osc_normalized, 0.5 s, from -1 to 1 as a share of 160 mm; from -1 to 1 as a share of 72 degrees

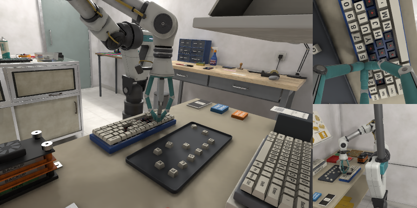R 439 -302 47, 1 0 -100, -67 74 -1, 0, tips 0 -7 199, 5 1 199, -5 2 199. Base. Camera 802 -766 300, -60 73 -33, 76 65 7

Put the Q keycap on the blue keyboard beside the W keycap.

[0.214, -0.039, 0.129, 0.000, -0.011, 0.007, 0.72, 0.000, -0.097, 0.000, 0.101, 0.057, 0.005, -0.099, 0.060, 0.003, 0.000, 0.000, 0.000]
